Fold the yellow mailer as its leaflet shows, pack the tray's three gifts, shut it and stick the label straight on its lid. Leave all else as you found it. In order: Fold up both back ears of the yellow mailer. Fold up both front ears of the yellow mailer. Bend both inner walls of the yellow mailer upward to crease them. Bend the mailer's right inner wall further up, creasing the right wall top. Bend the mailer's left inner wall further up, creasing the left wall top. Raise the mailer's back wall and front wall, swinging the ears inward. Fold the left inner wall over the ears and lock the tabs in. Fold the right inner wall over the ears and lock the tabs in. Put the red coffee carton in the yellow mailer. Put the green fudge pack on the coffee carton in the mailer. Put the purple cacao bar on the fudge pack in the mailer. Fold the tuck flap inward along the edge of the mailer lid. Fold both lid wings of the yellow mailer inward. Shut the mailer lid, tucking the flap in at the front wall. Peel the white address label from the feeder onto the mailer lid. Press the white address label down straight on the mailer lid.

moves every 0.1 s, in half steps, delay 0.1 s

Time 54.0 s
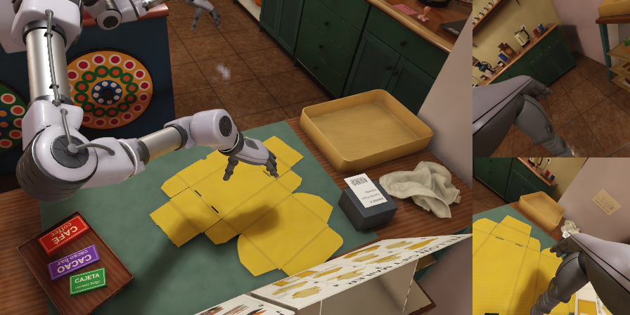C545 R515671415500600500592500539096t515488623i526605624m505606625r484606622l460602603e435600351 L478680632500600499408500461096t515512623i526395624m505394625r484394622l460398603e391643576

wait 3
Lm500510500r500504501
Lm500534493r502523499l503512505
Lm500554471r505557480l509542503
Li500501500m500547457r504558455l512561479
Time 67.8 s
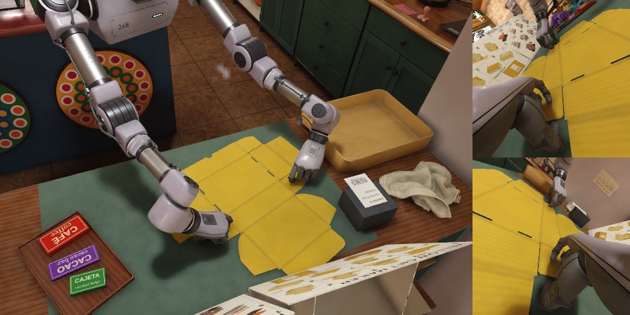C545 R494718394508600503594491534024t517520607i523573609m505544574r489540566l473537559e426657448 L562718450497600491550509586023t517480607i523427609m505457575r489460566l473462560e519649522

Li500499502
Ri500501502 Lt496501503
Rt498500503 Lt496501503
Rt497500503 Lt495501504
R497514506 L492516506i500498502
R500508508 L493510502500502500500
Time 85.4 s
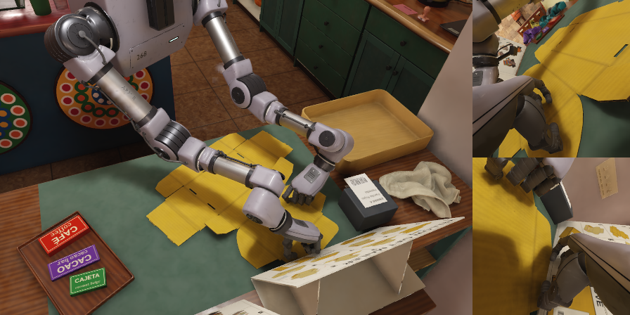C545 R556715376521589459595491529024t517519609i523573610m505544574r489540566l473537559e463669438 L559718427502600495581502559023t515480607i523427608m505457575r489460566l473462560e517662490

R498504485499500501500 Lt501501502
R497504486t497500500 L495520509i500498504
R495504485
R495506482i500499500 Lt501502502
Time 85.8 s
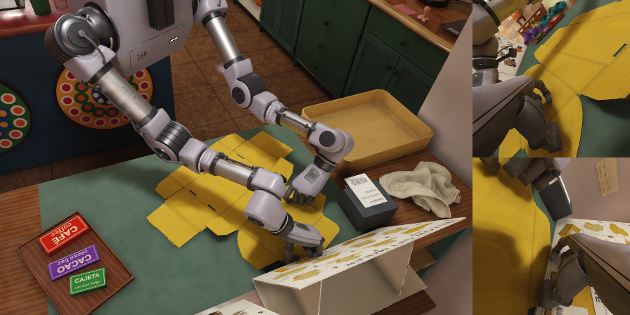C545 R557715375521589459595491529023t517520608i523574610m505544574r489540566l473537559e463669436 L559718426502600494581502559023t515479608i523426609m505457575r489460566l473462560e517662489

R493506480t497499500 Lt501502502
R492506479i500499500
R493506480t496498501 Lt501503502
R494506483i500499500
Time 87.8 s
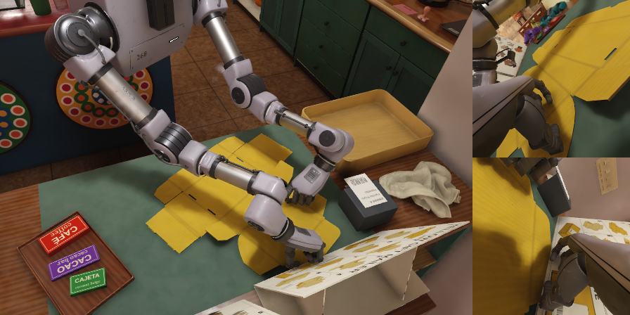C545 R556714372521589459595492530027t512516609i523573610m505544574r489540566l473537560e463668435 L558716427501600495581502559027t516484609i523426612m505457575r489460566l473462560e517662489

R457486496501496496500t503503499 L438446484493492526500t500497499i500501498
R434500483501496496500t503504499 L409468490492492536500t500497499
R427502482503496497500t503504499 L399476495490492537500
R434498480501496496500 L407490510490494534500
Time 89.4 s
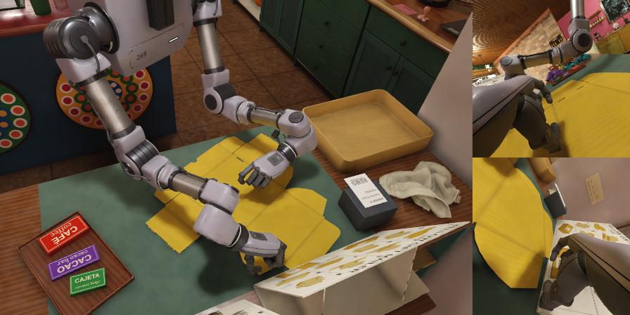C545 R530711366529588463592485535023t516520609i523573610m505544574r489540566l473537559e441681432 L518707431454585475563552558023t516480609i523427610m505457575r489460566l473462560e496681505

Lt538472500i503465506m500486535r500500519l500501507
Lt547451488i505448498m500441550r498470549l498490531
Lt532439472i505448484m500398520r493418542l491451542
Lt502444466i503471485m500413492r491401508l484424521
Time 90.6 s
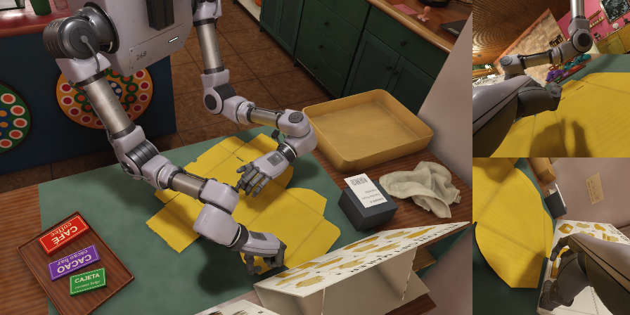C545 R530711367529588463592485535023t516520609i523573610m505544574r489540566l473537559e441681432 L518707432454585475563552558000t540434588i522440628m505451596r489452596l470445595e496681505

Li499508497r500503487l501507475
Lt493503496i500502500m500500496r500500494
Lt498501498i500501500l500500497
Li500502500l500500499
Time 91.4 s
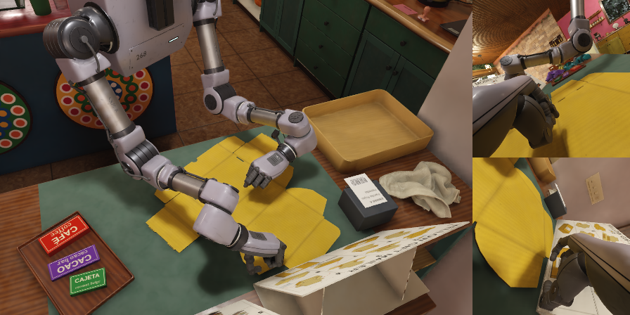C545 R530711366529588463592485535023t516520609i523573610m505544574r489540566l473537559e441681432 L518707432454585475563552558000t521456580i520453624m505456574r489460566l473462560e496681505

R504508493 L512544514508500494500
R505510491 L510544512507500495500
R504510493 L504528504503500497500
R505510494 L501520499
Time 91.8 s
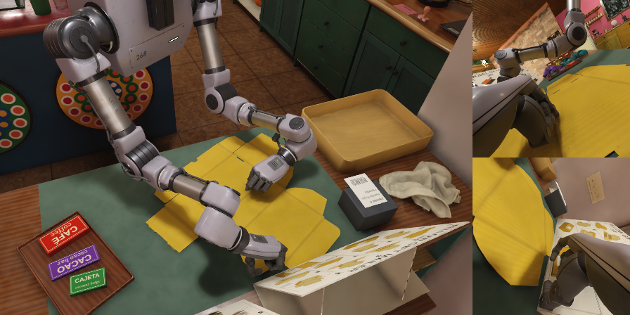C545 R531713365529588463592485535023t516520609i523573610m505544574r489540566l473537559e441681430 L520714434456587479564547560000t521456580i520453625m505456574r489460566l473462560e497681505

R505512491 L499520499
R506510487
R505508483
R505504483499496499500 L494516503i500505498
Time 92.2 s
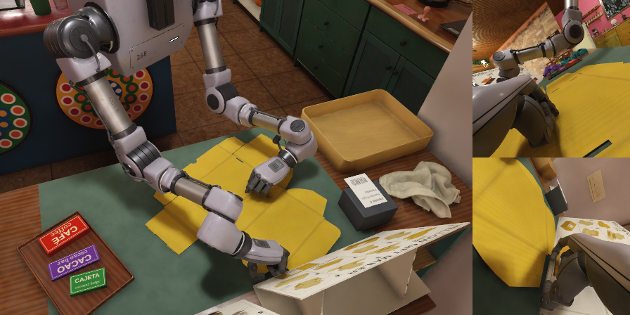C545 R533715362529588463592485536023t516520609i523573610m505544574r489540566l473537559e443679428 L521715433456587478564548560000t521456580i521449626m505456574r489460566l473462560e497681505

R505502486501494499500 Li499506498
R504502487500492500500 Li499506498
R505502486500492500500t499499500 Li499510497
R505504486500492500500 Li499511496
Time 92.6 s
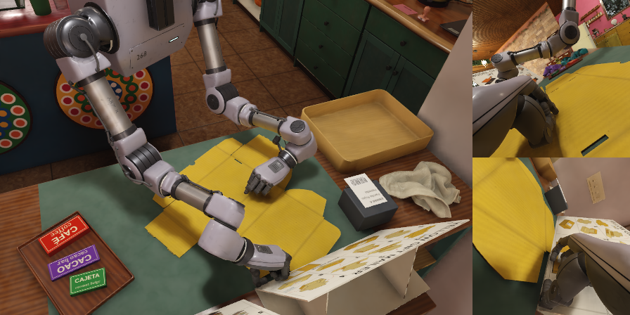C545 R534715360531588464590485540022t517522608i523573610m505544574r489540566l473537559e444677424 L521715432456587477564548560000t521456580i521446627m505456574r489460566l473462560e497681505

R505504486500492500500t497497501 Li499513496
R505506486500492500500 Li499514495
R504506487500492500500 Li499515495
R502504489t497497502
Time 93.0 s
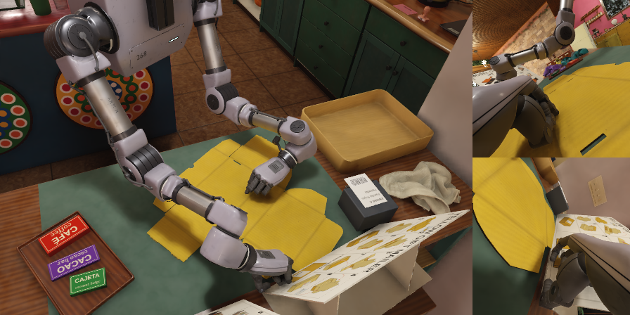C545 R536716356533588466588485545022t516521607i523573610m505544574r489540566l473537559e446674420 L521715432456587477564548560000t521456580i521451625m505456574r489460566l473462560e497681505

Rt497497502 Li499511496
Rt497497502 Li499512495
hold
hold
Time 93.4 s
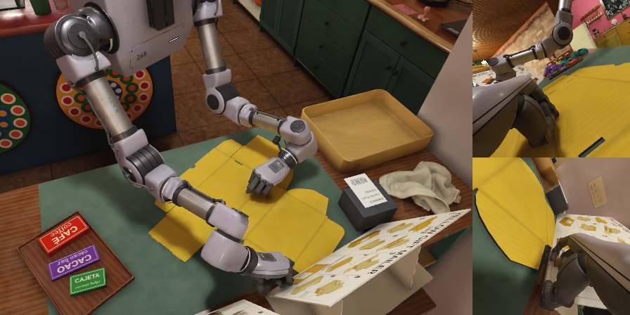C545 R536716356533588466588485545024t515520609i523573610m505544574r489540566l473537559e446674419 L521715432456587477564548560000t521456580i520453624m505456574r489460566l473462560e497681505

Li499510496
Rt499498501
hold
Li499508497
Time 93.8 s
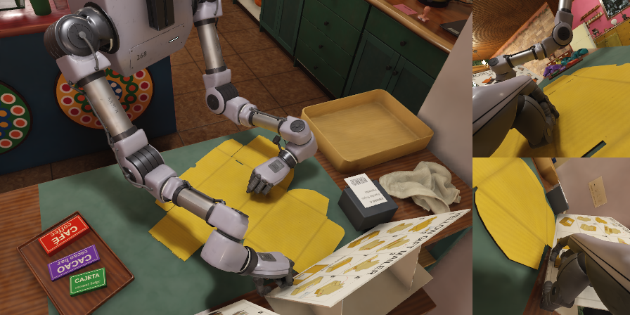C545 R536716356533588466588485545024t515519609i523573610m505544574r489540566l473537559e446674419 L521715432456587477564548560000t521456580i520454624m505456574r489460566l473462560e497681505

R498502509501498501500
R493498534502492507500 Li499507497
R489494563505486513500t501500500 L495516506
R487490577505484515500t501502499
R488494570505484515500t501502499 L495514506
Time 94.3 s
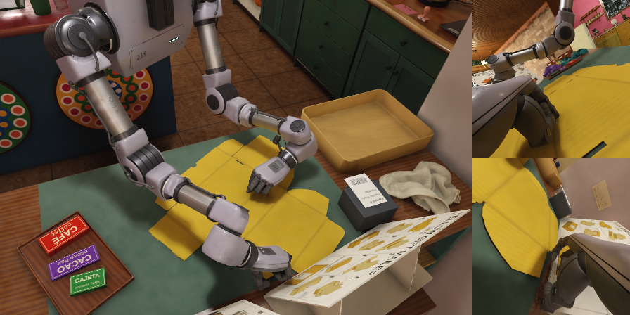C545 R534714366529591470585490551025t515518609i523573610m505544574r489540566l473537559e446676424 L521715432456587478564548560000t521456580i520454624m505456574r489460566l473462560e497681505

R492506544 L496514504
R494520519502496504500
R496524504 L496512502
R499518501 L497512503i500506497
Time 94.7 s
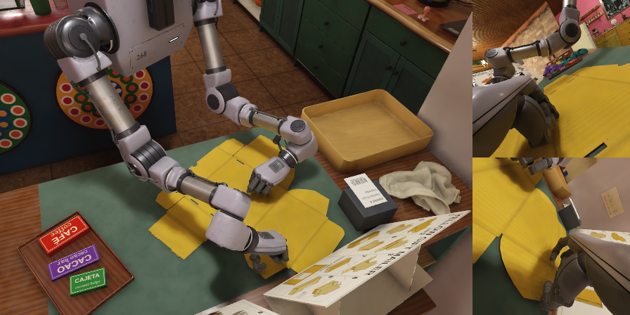C545 R533716372526592472583493555024t515520609i523573610m505544574r489540566l473537559e446677427 L521715432456587478564548560000t521456580i520455624m505456574r489460566l473462560e497681505

R496514502501504501500 L502512504501504499500
R490512502501508501500 L509512508501510499500i500506497
R485512505500514503500 L516512509503514500500
R480512507499518501500t501499501 L519512512501516501500i500505497
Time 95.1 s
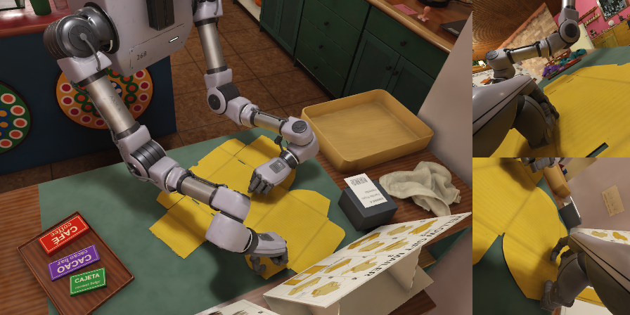C545 R533717371526592472585492552023t515521608i523573609m505544574r489540566l473537559e446678429 L523715432456587480567547557000t521456580i520456623m505456574r489460566l473462560e501679503

R478512510500520500500 L520512513500520500500
R478512510501520501500t502499501i500501502 L522512515501520499500i500502498
R478512510500518503500 L519512512503518500500i500502499
R482512511500514503500 L515512511503514500500i500499500
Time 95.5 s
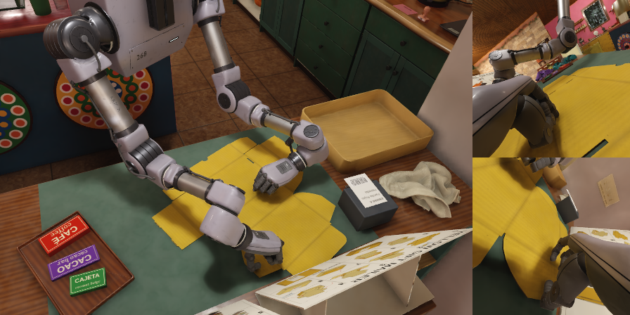C545 R529717372521592468592493538022t515521608i523572609m505544574r489540566l473537559e443681434 L528715434453587487575548546000t521456580i521450625m505456574r489460566l473462560e510674500

R485512511501510501500t502498501 L509512508501510499500i499507497
R488512508501506501500i500502502 L505510507i499510497
L500510506501502499500
Li499512496
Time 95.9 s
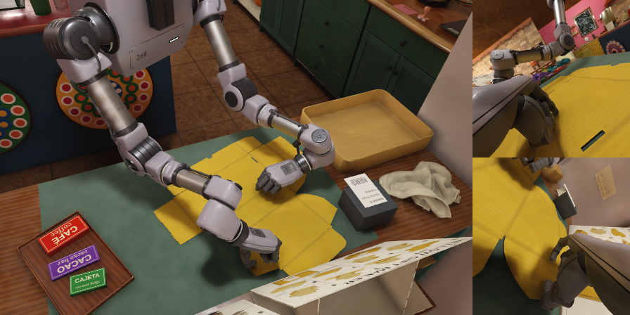C545 R528717373519593467594492534023t516520608i523573609m505544574r489540566l473537559e442682436 L530715435452587489577548543000t521456580i521448626m505456574r489460566l473462560e512671498

R493514505499500501500
Li499510496
Li499510496
R494514503t500497501
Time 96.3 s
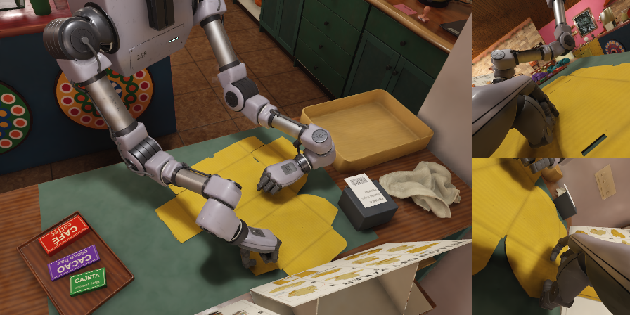C545 R527717373520592467594492534023t516521608i523573609m505544574r489540566l473537559e442682437 L530715435452587489577547543000t521456580i520452625m505456574r489460566l473462560e512671498

hold
Li499509496
hold
hold
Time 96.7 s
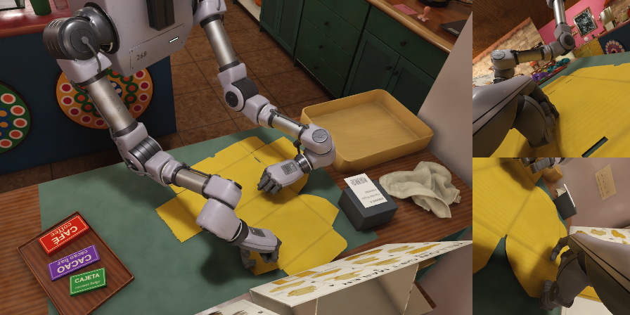C545 R528717373520592467594492534023t516520608i523573609m505544574r489540566l473537559e442682437 L530714435452587489577547543000t521456580i520453624m505456574r489460566l473462560e512671498

R499502499t499497501 L496516510501500501500
R501492493497498500500 L495518512500500503500
R505490477496502496500i500501501 L494522513500500503500
R506494467494506492500t500501500i500499500 L494524513500500503500
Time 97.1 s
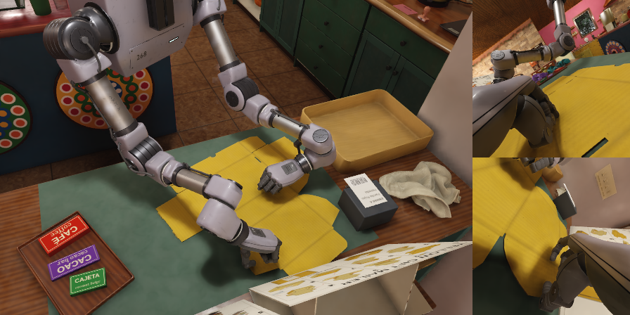C545 R528716372520592466594492535026t515517609i523574611m505544574r489540566l473537559e442682435 L530714435451587488577549542000t521456580i520454624m505456574r489460566l473462560e513671498

R505500462492510490500t500502499i500499499 L491528513
R504502463491510489500 L489530515500498503500
R504502463491510489500 L488532516502498504500
R503502464492510490500t500501500 L487534515
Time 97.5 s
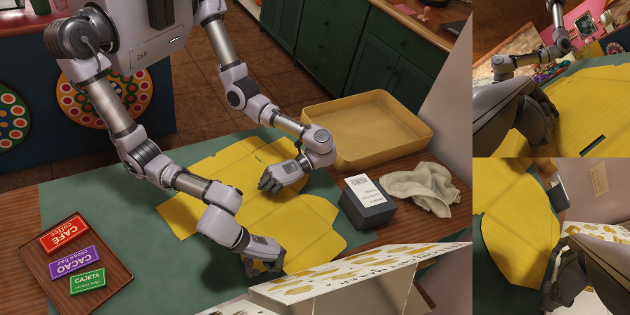C545 R530715363524588460595487529024t515519608i523573610m505544574r489540566l473537559e442681432 L530715436450585486575551542000t521456580i521451625m505456574r489460566l473462560e514671499

R503502470495506493500 L486534512
R500502479 L486534512503500500500i499512495
R499504483500496500500 Li499513495
R499506483500494500500 Li498519493
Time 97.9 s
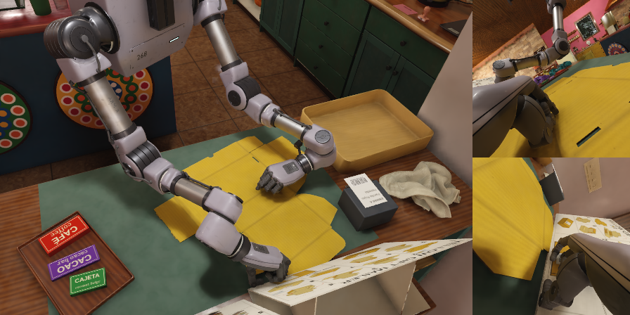C545 R532715357526586457595484526022t517521607i523573610m505544574r489540566l473537559e442680428 L530715436448584486574553541000t521456580i521443627m505456574r489460566l473462560e514671499

R499506483500492500500t498498502 Li498523491
R501506484500492500500t497498502 L491526513i498524491
R499506486500492500500t497498501 Li498525490
R499506486500490500500t498497501 Li498526489
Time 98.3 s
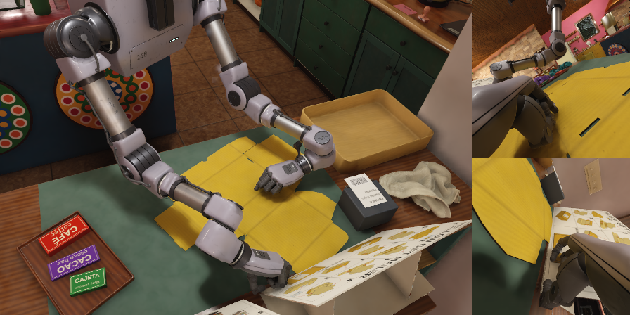C545 R533715353529586458594484531023t515521608i523573609m505544574r489540566l473537559e443677423 L530715436448584486574553541000t521456580i521445627m505456574r489460566l473462560e514671499

R499506486501490501500 Li498525489
R501506484500492503500t501500500 Li498526489
R501506484499492501500 Li498526488
R499506486500492500500
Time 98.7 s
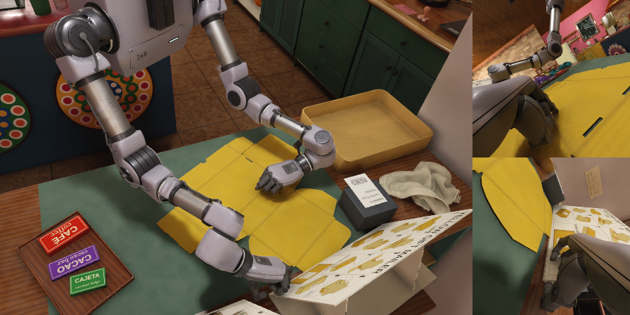C545 R534715351531586460592484537024t515519609i523572608m505544574r489540566l473537559e444675419 L530715436448584486574553541000t521456580i521450626m505456574r489460566l473462560e514671499

R497506489i500501502 Li498523488
Ri500501503
R497504494 Li498524487
Li498525487
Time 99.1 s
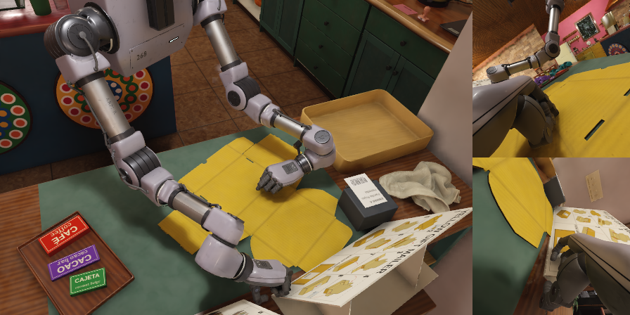C545 R534715350533586461590484540024t515519609i523573608m505544574r489540566l473537559e444674417 L530715435448584485574553541000t521456580i521449626m505456574r489460566l473462560e514671499

Ri500501503
hold
Ri500502504 Li498526487
R497506497
Li498527486
Li498526486
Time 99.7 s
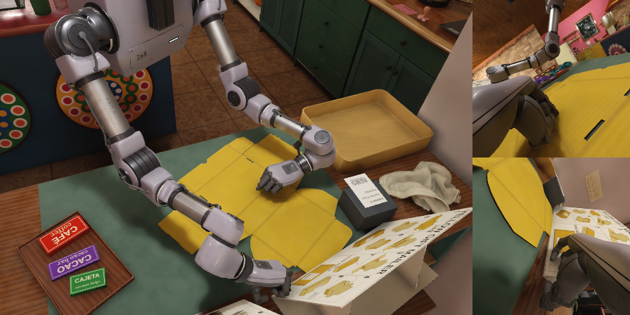C545 R534715350533586461590483540024t515519609i523573610m505544574r489540566l473537559e444674417 L529715435448584485574553541000t521456580i521451625m505456574r489460566l473462560e514671499

R502506518500498506500 L494530519504498498500
R508504553503492511500i500503503 L494528516504496498500i498526485
R513502587508488515500i500502501 L495526514504492498500i498525486
R516496601508486515500i500499498 L496524513506490497500i498525485
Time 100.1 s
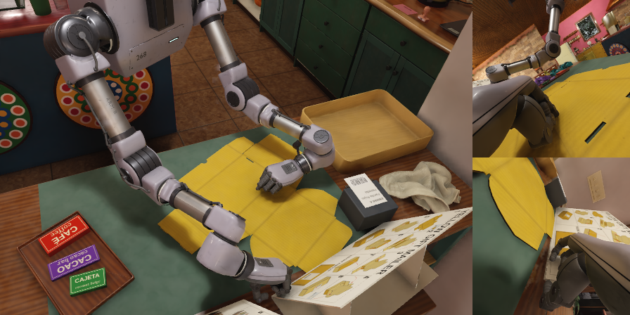C545 R535715356530588464589487543025t515519609i523575612m505544574r489540566l473537559e446675422 L529715435448584485573553542000t521456580i520452625m505456574r489460566l473462560e513672500

R513496587506488514500i500498497 L499522510504492498500i498525485
R510498569506490511500 L499520507503492497500
R506510546506494508500 L500518506503490497500
R504524522 L500514503503490497500
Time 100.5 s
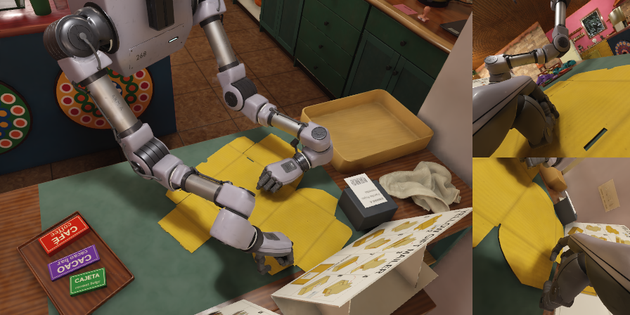C545 R537715372525592470587493550024t515519609i523573610m505544574r489540566l473537559e450676430 L529714436449584482571553547000t521456580i520455624m505456574r489460566l473462560e511675503

R497526506 L502514504503490497500i498522487
R492512500500504500500 L503514506500490497500
R482512502500508500500 L502516510500490497500i499518489
R472512504500512500500 L502516513498488496500i499518488
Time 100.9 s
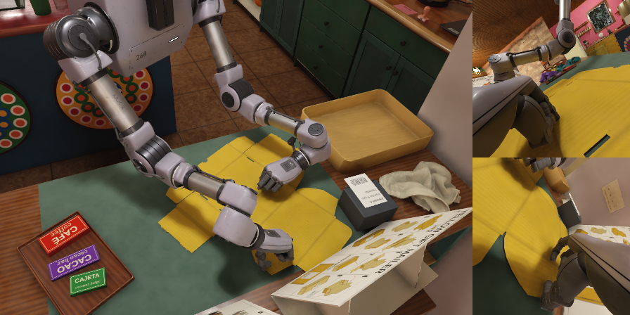C545 R537717374524592470587493548023t515520608i523573609m505544574r489540566l473537559e449677431 L529714435451584479568552551000t521456580i520459622m505456574r489460566l473462560e509677505

R465512503500512500500i500500502 L499516513498486496500i499518489
R462512503500514503500i500499501 L498516514498484496500i499517490
R463512505500514503500t501503500i500496500m500500499r500500499l500500499 L498516514498484496500i499514491
R469512507500512503500t501507498i500493498m500500497r500500497l500500497 L496516513498486496500i499512493
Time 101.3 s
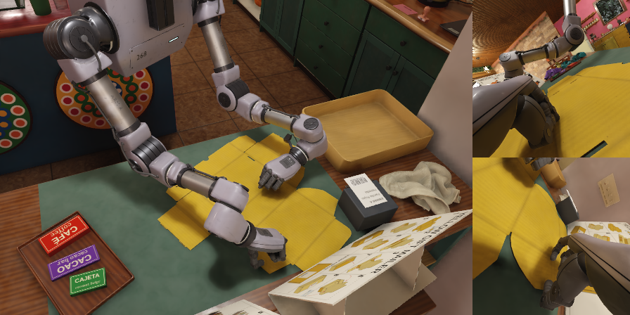C545 R531717374521592468591493540023t515521608i523574609m505544574r489540566l473537559e444681435 L529714436455585472564552557000t521457580i520460622m505456574r489460566l473462560e505681511

R473510505499508501500 L496516513500490497500
R480508504500506500500t501501500i500497500m500500497r500500497l500500497 L498516509501494499500i499513492
R487500502500504500500t500498501i500501502m500500497r500500497 L496508507500496500500i499512493
R493486502t500496502i500502502m500500497r500500497l500501498 L497496506i499511493
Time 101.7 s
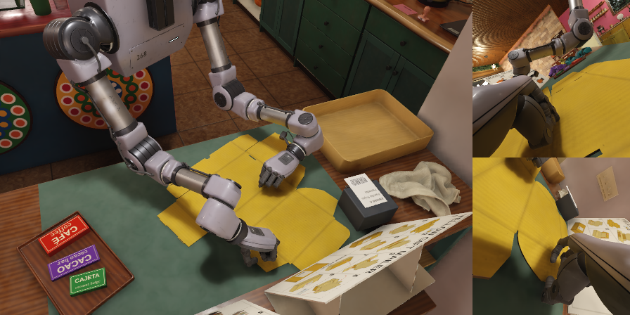C545 R527717375520592467594492535014t516527607i523568607m505544571r489540562l473537556e441683438 L529714437458585469561552560000t521456580i520461621m505456574r489460566l473462560e503683513

R517480499499502499500t500496501i500503501m500500497r500501498 L481488515499498499500i499510494
R556486492497502494500t500495501i500504501m500500505r500500505l500500505 L450488528497494497500i500504498
R583496486495504493500 L425492540497492497500i500494503
R588498483495504493500 L414496546496492499500i501493503
